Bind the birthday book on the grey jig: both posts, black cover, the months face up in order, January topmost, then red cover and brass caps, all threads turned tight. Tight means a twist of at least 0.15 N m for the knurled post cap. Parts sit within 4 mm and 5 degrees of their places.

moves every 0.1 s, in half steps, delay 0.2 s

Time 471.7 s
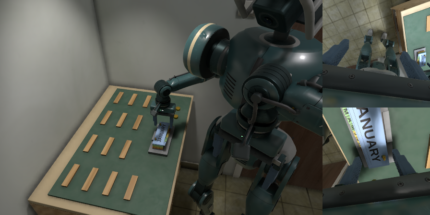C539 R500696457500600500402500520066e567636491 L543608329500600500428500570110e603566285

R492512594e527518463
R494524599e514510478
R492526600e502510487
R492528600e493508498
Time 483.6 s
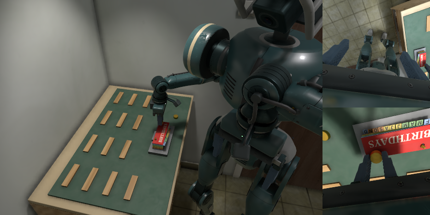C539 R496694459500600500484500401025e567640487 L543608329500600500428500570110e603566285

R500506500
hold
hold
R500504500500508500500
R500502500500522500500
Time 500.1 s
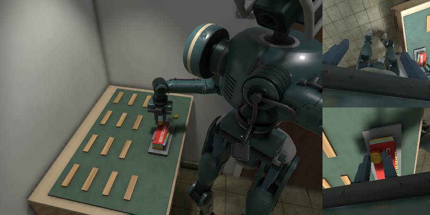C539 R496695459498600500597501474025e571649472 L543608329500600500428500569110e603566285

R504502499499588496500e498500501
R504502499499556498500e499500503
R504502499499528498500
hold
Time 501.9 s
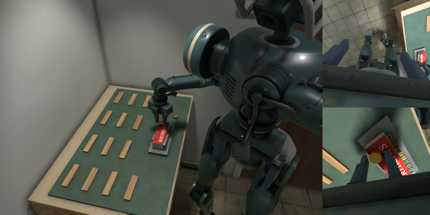C539 R496695459500600501587501451035e568642485 L543608329500600500428500570110e603566285

R500500500500384500500e499498503
R500500500500384500500e502500499
R500500500498386501500e500500500
R500500500500386500500e501498502
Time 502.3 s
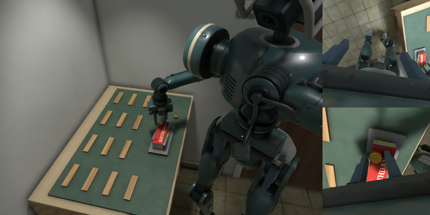C539 R496695459500600500594500534035e565637492 L543608329500600500428500569110e603566285

R500500500500384500500e500500500
R500500500500384500500e500500500
R500500500500384500500e500502500
R500500500500384500500e500500500
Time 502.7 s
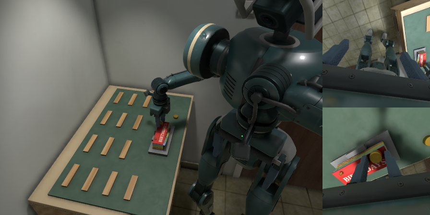C539 R496695459500600500536500593035e565637492 L543608329500600500428500570110e603566285

R500500500500384500500e500500500
R500500500500386500500e500500500
R500500500500386500500e498496505
R500500500500384500500e495492510
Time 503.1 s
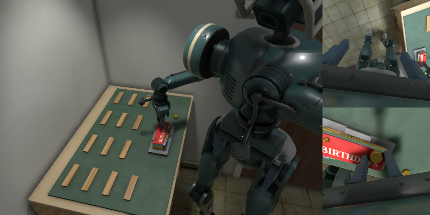C539 R496695459500600500453500588035e565637492 L543608329500600500428500570110e603566285

R500500500500384500500e498496507
R500500500498386501500e501500502
R500500500498386501500e502500499
R500500500500384500500e502500499
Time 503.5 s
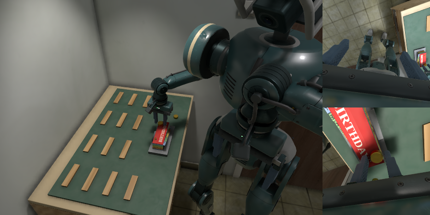C539 R496695459500600500403500523035e564636493 L543608329500600500428500570110e603566285

R500500500501384502500e500498500
R500500500500384500500e500500500
R500500500500384500500e500500500
R498500501500384500500e496494508
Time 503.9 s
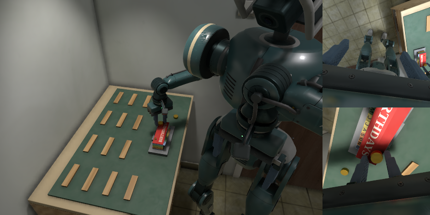C539 R496695459500600500419500442035e564635493 L543608329500600500428500570110e603566285

R499500503500386500500e480470534
R499498503500394500479
R500500500500436500500
R499500498498488501500
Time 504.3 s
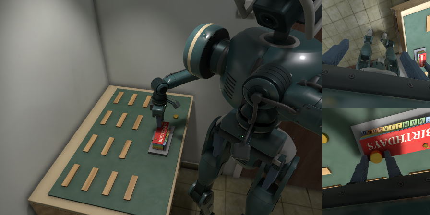C539 R496695459500600500491500400035e562633496 L543608329500600500428500570110e603566285

R500500500498550501500e529532467
R502500499500596500500
R501502497500618500500e547568422
R501502497500620500500e541568412
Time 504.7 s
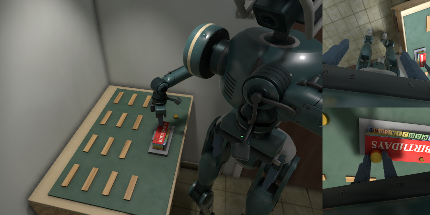C539 R496695459500600500504500400025e560631499 L543608329500600500428500570110e603566285

R501502497500620500500
R501502497499620498500
R503502497499620498500e514538432
R504502499500620500500e508518463
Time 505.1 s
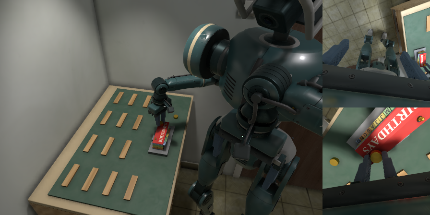C539 R496695459499600501426500433025e569644481 L543608329500600500428500569110e603566285

R502502499499620498500e502502495
R502502499499620498500e497500503
R502502499501620497500e497502499
R502502499499620498500e499498503
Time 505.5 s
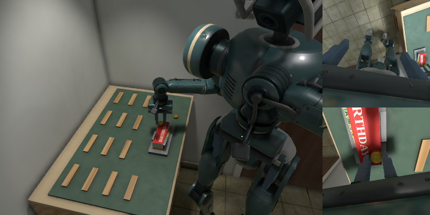C539 R496695459499600500401499517025e571649472 L543608329500600500428500570110e603566285

R502502499499620498500e499498504
R502502499499620498500e499502498
R502502499499622498500e499500503
R502502499499622498500e499498504
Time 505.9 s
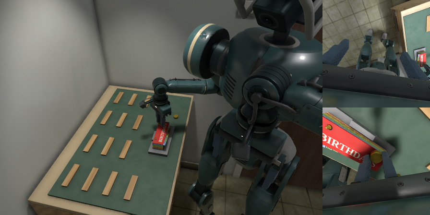C539 R496695459499600500451499587025e571649472 L543608329500600500428500570110e603566285

R502502499501620497500e499498503
R502502499501620497500e499498503
R502502499501620497500e499500503
R503502501501620497500e500502500
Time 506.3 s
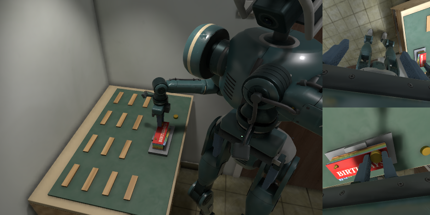C539 R496695459499600500538500593025e571649472 L543608329500600500428500570110e603566285

R503502501501620497500e501500502
R504502501501622497500e501500502
R504502501501622497500e500502500
R504502501499620498500e499498503
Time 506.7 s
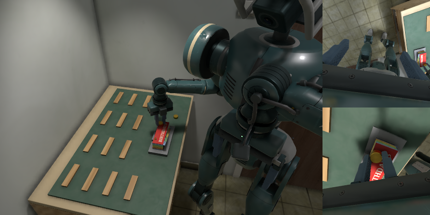C539 R496695459499600500596501529024e571649472 L543608329500600500428500570110e603566285

R504502499499620496500e499500503
R504502499499616496500e498498505
R504502499499588496500e497500503
R504502499499556498500e499502496
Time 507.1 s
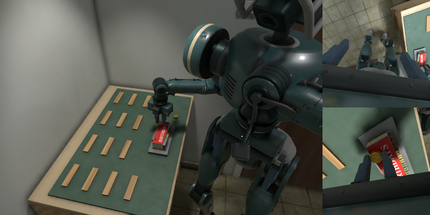C539 R496695459498600500582501443024e571649472 L543608329500600500428500569110e603566285

R504502499499528498500
hold
hold
R500500500500500500500
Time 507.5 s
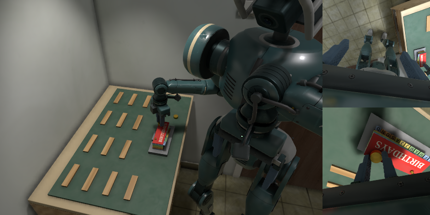C539 R496695459499600500547501412024e571650471 L543608329500600500428500570110e603566285

hold
hold
hold
R502500499499498498511
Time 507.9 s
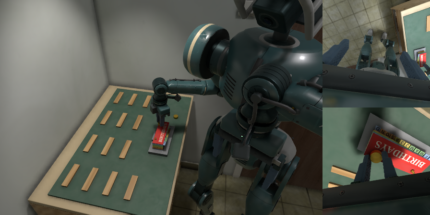C539 R496695459499600500546501411024e571650471 L543608329500600500428500570110e603566285

R504500499499488498500
R504500499499450498500
R501500502500410500500e486460575
R499500503500390500500
R498498501498388501500e471440586
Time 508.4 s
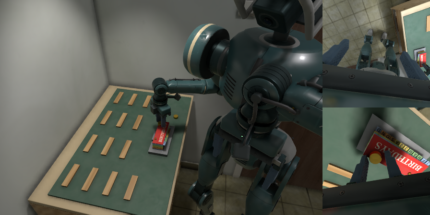C539 R496695459500600500560500420035e570648474 L543608329500600500428500570110e603566285

R498498501498388501500e475452562
R500500500498386501500e488476527
R500500500500386500500e498496507
R500500500500386500500e500502500
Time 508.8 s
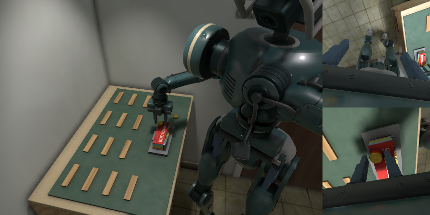C539 R496695459500600500600500490035e565637491 L543608329500600500428500570110e603566285

R500500500500386500500e501502497
R500500500498386501500e503502497
R500500500498386501500e502500499
R500500500500386500500e500500500
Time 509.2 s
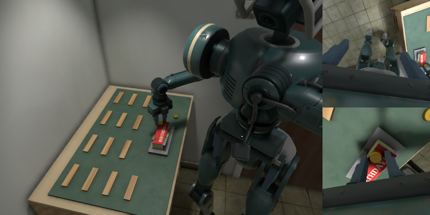C539 R496695459500600500573500568035e565637492 L543608329500600500428500570110e603566285

R500500500501386502500e498500501
R500500500500392500479e499500503
R500500500500428500500
R498500501500466500500e496494506
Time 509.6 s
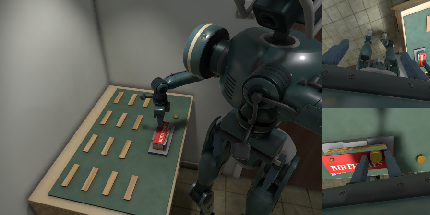C539 R496695459500600500498500600035e565636492 L543608329500600500428500569110e603566285

R503500501500476500500e502500499
R503500501500470500500e506504494
R504500499500464500500e507506491
R504502499500464500500e506504494
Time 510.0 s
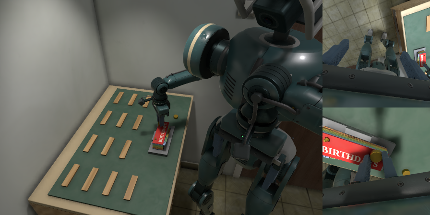C539 R496695459500600500460500592025e564636493 L543608329500600500428500570110e603566285

R504500499500464500500e499496503
R504502499499466498500e498496505
R502502499499478498500
hold
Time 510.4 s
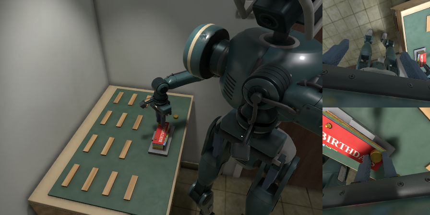C539 R497695459499600500437499578025e565636492 L543608329500600500428500570110e603566285

hold
R504502499499538498500
R504504499499578498500
R503504497500594500500e531552426
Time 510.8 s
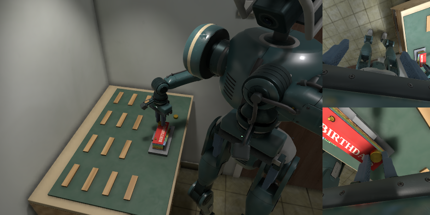C539 R497695459499600500430499571025e565636493 L543608329500600500428500570110e603566285

R503506497499596498500
R503506497499596498500
R505506496499596498500e513528445
R506506498499598498500e506510475
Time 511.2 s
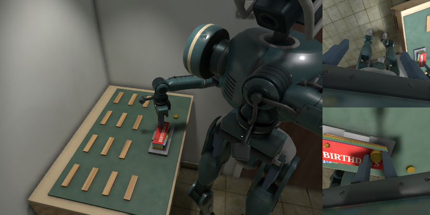C539 R497695459499600500484500599025e570645479 L543608329500600500428500569110e603566285

R506506498499598498500e502502493
R506506498499598498500e501500497
R506506498499598498500e501500497
R504506499499598496500e499500498
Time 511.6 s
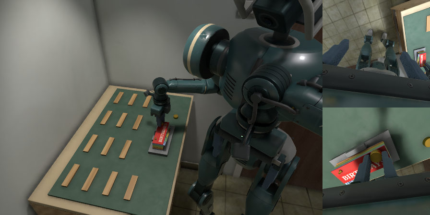C539 R496695459499600500551501586025e571649473 L543608329500600500428500570110e603566285

R504506499499594496500e498500501
R504506501499572498500e501502497
R504506501499548498500e502500499
R504506501499536498500e501498502
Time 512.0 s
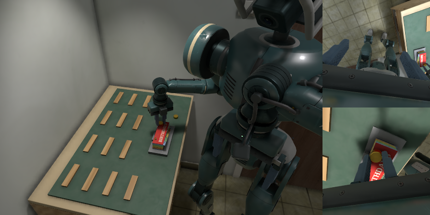C539 R496695459499600500594501533025e571649473 L543608329500600500428500570110e603566285

R504506501499534498500
R504506501499536498500e501502496
R500500500500498500500e499498503
Re499498503
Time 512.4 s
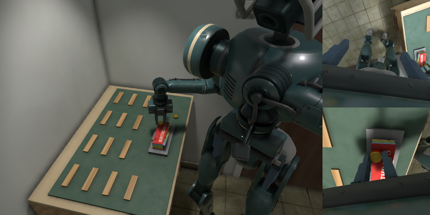C539 R496695459499600500600501505025e571649472 L543608329500600500428500569110e603566285

hold
hold
hold
R502500499500506500500
R502500499500512500500e499498504
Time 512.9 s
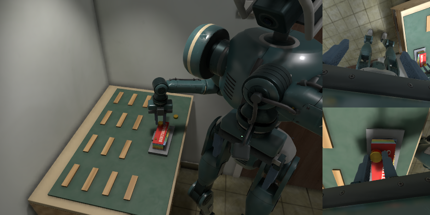C539 R496695459498600500600502506025e571649472 L543608329500600500428500570110e603566285

R500500500500512500500
hold
hold
hold
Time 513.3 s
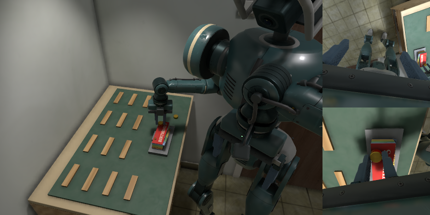C539 R496695459498600500600502500025e571649473 L543608329500600500428500569110e603566285

R500500500500500500517
R503498501500498500500
R504490505
R506482513500494500505
R518482528500468500500
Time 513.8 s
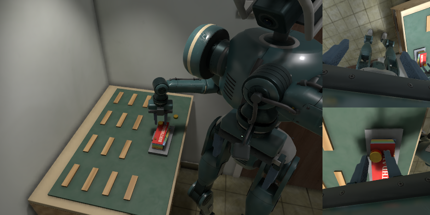C539 R496695459498600500600502501039e571649473 L543608329500600500428500570110e603566285

R527486541500438500500
R528492545500420500500e532440544
R526500540500416500500e532466508
R524506534500414500500e533488480
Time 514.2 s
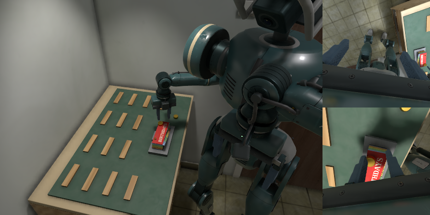C539 R501691466499600500595501532040e575642480 L543608329500600500428500570110e603566285

R524506532500412500500e528490482
R521510531500412500500e523486492
R521514531502412499500e519490489
R521516529502412499500e518494485
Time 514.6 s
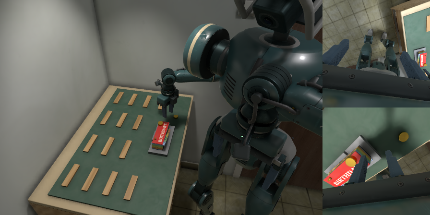C539 R506692473499600499557501582040e581636479 L543608329500600500428500570110e603566285

R520520527500412500500e517494488
R518524528500412500500e513486500
R521526529500414500500e511484502
R522530533502414499500e512488498
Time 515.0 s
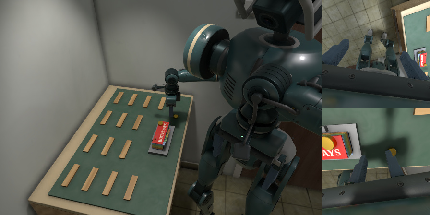C539 R510696479500600499495501600040e585634477 L543608329500600500428500569110e603566285

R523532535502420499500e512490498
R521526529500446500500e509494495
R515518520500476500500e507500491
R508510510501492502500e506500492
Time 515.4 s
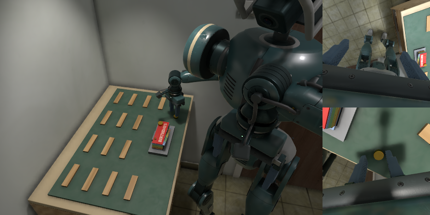C539 R514703486500600500440500580040e587631477 L543608329500600500428500570110e603566285

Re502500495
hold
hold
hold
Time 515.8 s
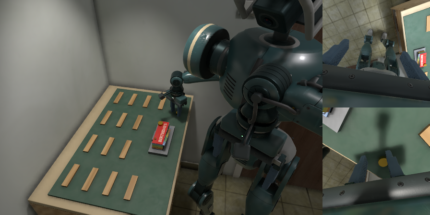C539 R516705488500600500435500576040e589631476 L543608329500600500428500570110e603566285

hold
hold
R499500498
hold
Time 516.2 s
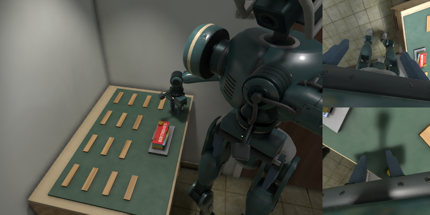C539 R516705488500600500435500576040e589631475 L543608329500600500428500570110e603566285

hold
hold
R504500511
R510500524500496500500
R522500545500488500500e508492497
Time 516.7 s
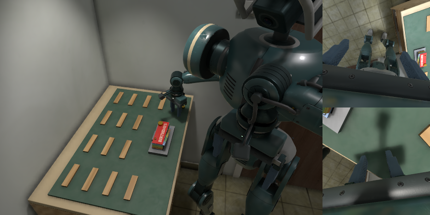C539 R516705488500600500435500576040e589631475 L543608329500600500428500570110e603566285

R533498565500482500500e511492494
R538500572500480500500e510496492
R538500572502480499500e505502490
R527500554500486500500e500508489
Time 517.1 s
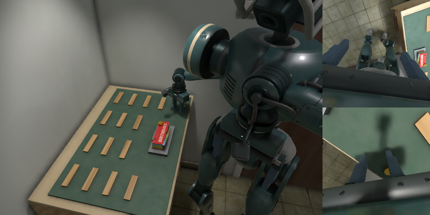C539 R520705497500600500429500571040e590629475 L543608329500600500428500570110e603566285

R517500532500494500500e500506494
R509500514e499504496
hold
hold
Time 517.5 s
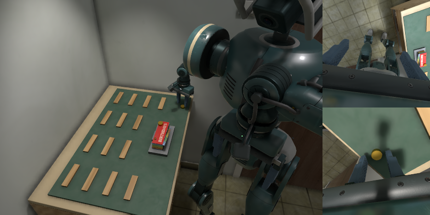C539 R526705508500600500422500563040e591630474 L543608329500600500428500570110e603566285

hold
R502516499
R502530499500498500495
R502530499
